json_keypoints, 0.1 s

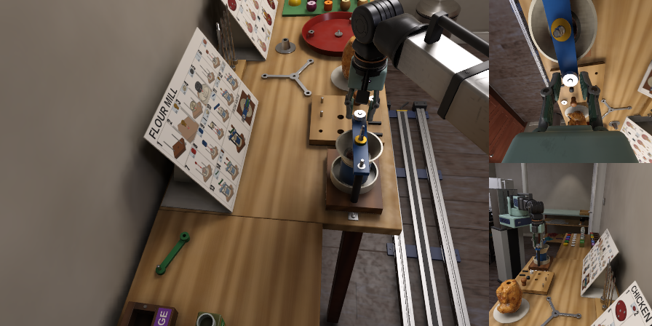R 633 -286 179, 0 0 -100, 91 41 0, 34. Camera 377 333 779, 48 -44 -76, -76 -64 -11
{"arm": {"points": [632.8, -286.1, 298.5, 608.4, -296.9, 178.4, 657.8, -274.6, 178.6]}}

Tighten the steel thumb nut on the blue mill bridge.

{"arm": {"points": [632.8, -286.0, 298.3, 615.7, -292.4, 178.2, 650.4, -278.9, 178.4]}}
